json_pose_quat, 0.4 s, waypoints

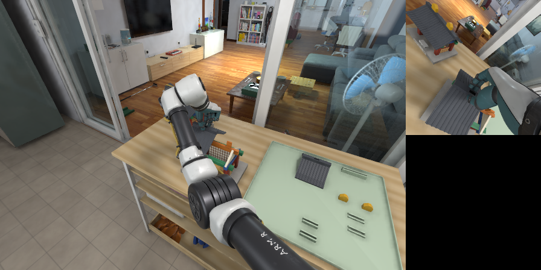R 676 -202 216, 0 0 -100, 68 -73 0, 11, tips 15 35 124, 23 60 125, 6 60 125, -10 42 56, -22 42 51. Base. Camera 94 -26 630, 77 -22 -60, -27 -96 1
{"arm": {"position": [0.676, -0.202, 0.216], "rotation": [0.001, 0.931, 0.366, 0.001], "gripper": 0.011, "thumb": [0.015, 0.035, 0.124], "index": [0.023, 0.060, 0.125], "middle": [0.006, 0.060, 0.125], "ring": [-0.010, 0.042, 0.056], "little": [-0.022, 0.042, 0.051]}, "base": [0.000, 0.000, 0.000]}

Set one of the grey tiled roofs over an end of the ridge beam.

{"arm": {"position": [0.676, -0.203, 0.212], "gripper": 0.000, "thumb": [0.017, 0.054, 0.117], "index": [0.022, 0.050, 0.121], "middle": [0.006, 0.049, 0.121], "ring": [-0.011, 0.042, 0.056], "little": [-0.021, 0.041, 0.051]}}
